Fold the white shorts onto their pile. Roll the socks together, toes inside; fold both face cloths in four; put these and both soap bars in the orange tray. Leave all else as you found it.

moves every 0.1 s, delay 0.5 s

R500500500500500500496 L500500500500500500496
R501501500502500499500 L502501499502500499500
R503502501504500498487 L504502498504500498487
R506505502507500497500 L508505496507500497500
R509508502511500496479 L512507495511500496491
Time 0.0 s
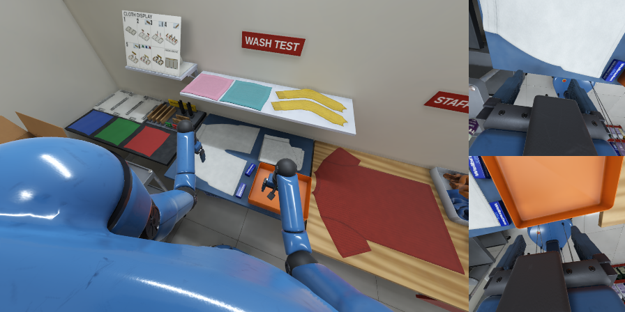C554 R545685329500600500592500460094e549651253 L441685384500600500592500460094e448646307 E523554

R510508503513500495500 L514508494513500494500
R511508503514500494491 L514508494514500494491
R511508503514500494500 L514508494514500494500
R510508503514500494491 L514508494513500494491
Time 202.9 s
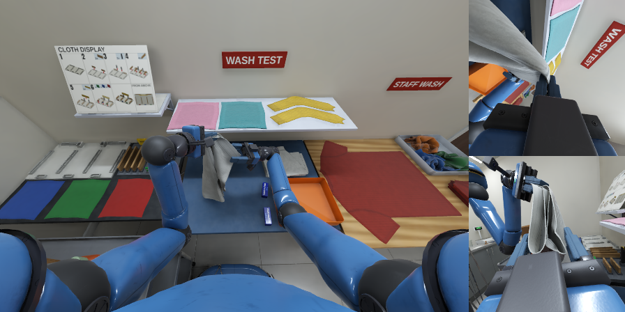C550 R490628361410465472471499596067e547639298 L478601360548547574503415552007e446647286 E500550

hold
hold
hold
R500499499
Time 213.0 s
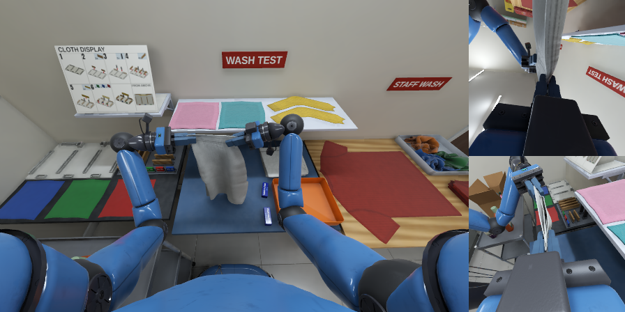C550 R490607357408540507508500600009e547640297 L461602358597512523477498597007e426646287 E500550

hold
hold
hold
hold
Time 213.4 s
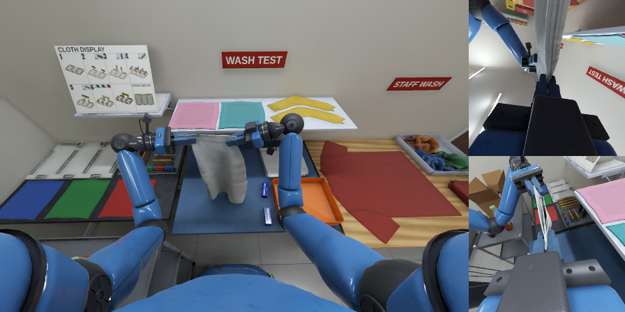C550 R490607357409541508509499600009e546640297 L461602358597511522478500598007e426646286 E500550

hold
hold
hold
hold
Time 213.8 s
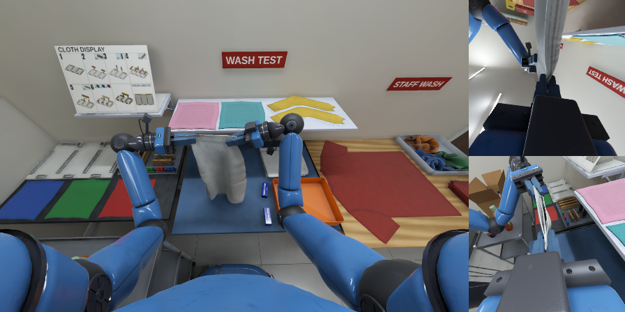C550 R490607357409541508509499600009e546640297 L461602358597511522478500598007e426646286 E500550

hold
hold
hold
hold
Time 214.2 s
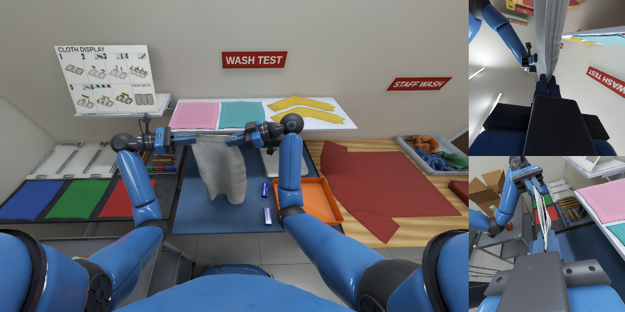C550 R490607357409541508509499600009e546640297 L461602358597511522478500598007e426646286 E500550

hold
hold
L499499500
R502499500 L500499501
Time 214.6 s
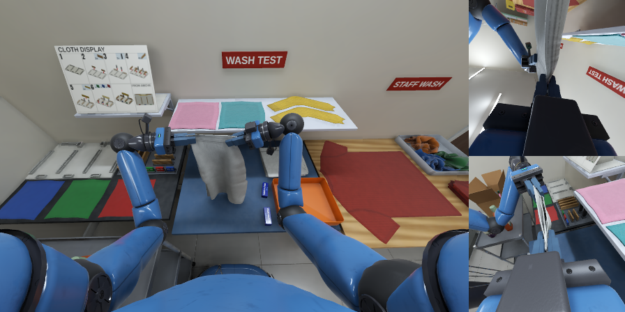C550 R490607357409541508509499600009e546640297 L461602358597511522478500598007e426646286 E500550

R503499502 L501500502 B498501500
R504499504 L501500503 B496503500
R504499505 L502499504 B494504500
R504499505 L502499505 B493504500
R505499506 L503499506 B492504500
R507499507 L504499507 B492505500
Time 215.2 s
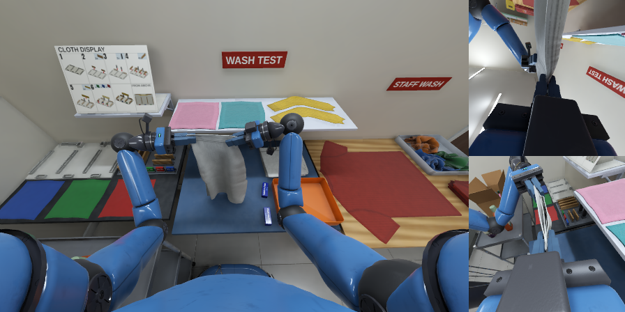C550 R490607357409541508509499600009e546640297 L461602358597511522478500598007e426646287 E500550

R508499508 L505499508 B492505500
R507499509 L504499509 B493505501
R506500508 L503499508 B493504501
R505500506 L503500506 B494504500
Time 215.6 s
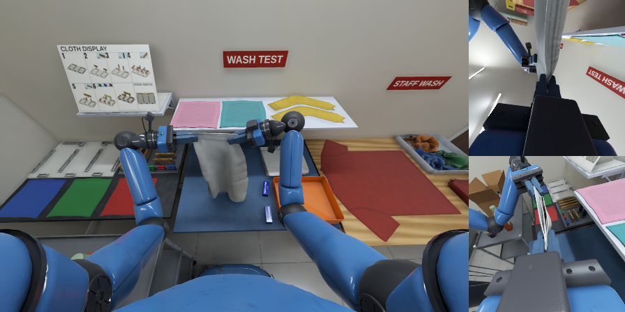C550 R491607360409541508509500600009e548639299 L463602361597511522478500598007e427645288 E500550

R505499505 L502500505 B495503500
R504499503 L501499503 B496502500
R503499502 L501499502
hold
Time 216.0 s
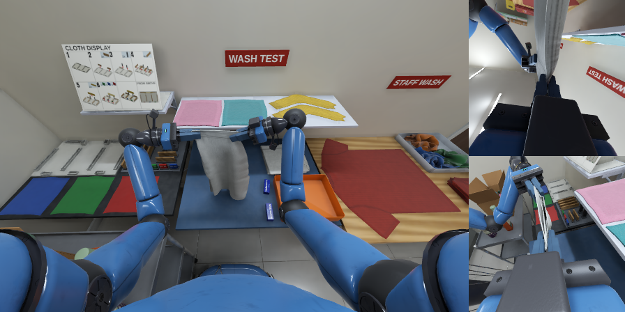C550 R493607364409541508509500600009e548638301 L465602364597511522478499598007e427644291 E500550

L500499501 B500501500
R502500502 L500499502 B499501500
R502500502 L499499502 B498501500
R502499502 L500499501 B497502500
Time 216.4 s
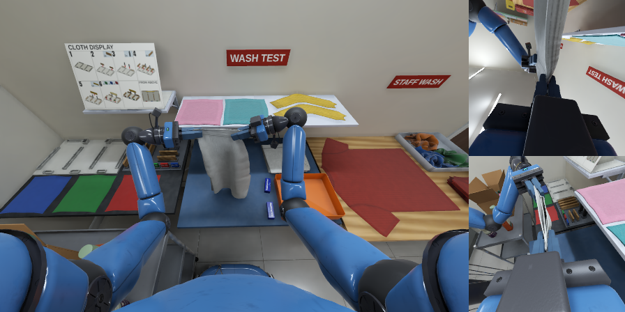C550 R495607365409541508509500600009e549637302 L466602366597511522478500598007e428643292 E500550

R504498502 L501499501 B497502500
R504498502 L501499502 B497502500
R504500504 L502499504500500500500 B496502500
R505500505 L502499505 B496503500
